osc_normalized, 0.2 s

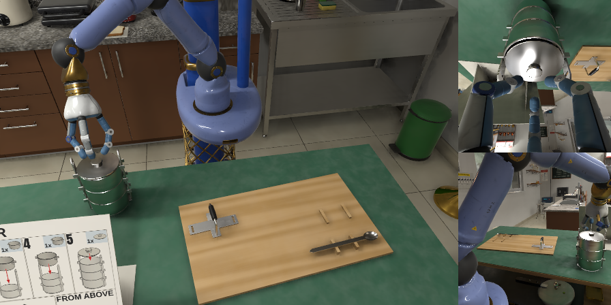R 485 -377 210, 54 7 -84, 33 90 28, 41, tips 0 -30 146, 24 14 146, -24 14 145. Base. Camera 1197 -156 800, -73 14 -67, 19 98 0

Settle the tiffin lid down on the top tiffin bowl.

[0.025, 0.001, -0.102, 0.009, -0.019, -0.004, 0.46, 0.000, 0.008, 0.003, 0.001, 0.002, 0.001, -0.005, 0.002, 0.001, 0.000, 0.000, 0.000]
